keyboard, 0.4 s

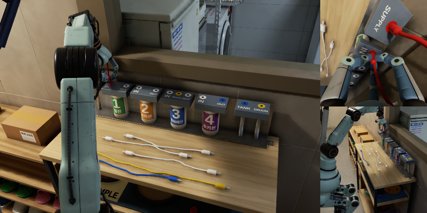R -236 541 1001, 18 96 19, 32 -24 92, 8, tips 0 -13 145, 9 6 145, -11 7 145. Base. Camera 718, -3 57 82, 100 5 0

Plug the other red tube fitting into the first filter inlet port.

> d1 f15 w1 z24 thumb 0 1 0 index -4 0 -4 middle 1 0 -2
